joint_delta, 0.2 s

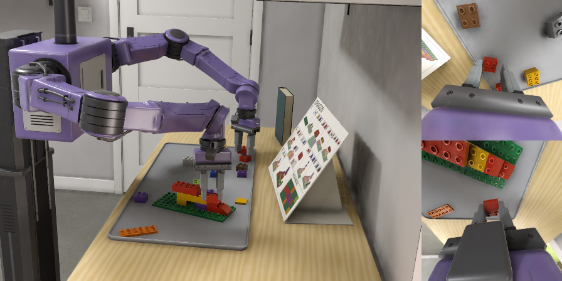R joints 90 40 79 99 -66 -100 -16, 510 -166 92, 3 -10 -99, 96 28 0, 31. L joints 104 51 51 84 82 76 -117, 550 349 50, -1 0 -100, -85 53 1, 42. Torso joints 706. Base. Camera 688 -1427 655, -14 94 -31, 99 15 3

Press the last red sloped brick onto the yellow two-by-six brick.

R528484477495532500630490 L501502500505496496509500 B500500500
